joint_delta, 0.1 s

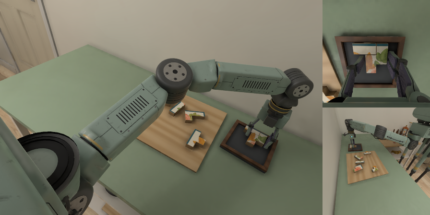R joints -7 106 103 57 69 88 -52, 842 -239 38, 0 0 -100, 8 -100 0, 61. Torso joints 571. Base. Camera 219 -235 581, 59 44 -68, 66 -75 9

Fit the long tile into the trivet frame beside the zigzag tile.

R500502499498499503501509 B500500500
